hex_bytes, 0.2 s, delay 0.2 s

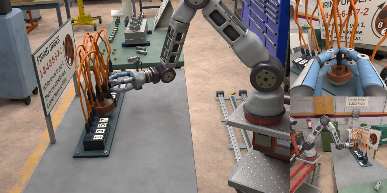R -191 613 1416, -94 2 -33, -33 -4 94, 1, tips 19 -7 147, 18 10 147, -18 15 146, -18 -12 147. Base. Camera 773, -3 43 90, 100 8 0

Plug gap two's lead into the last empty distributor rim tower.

7CC7FD801800800800FFF800800800800800800800800800800800800800800800
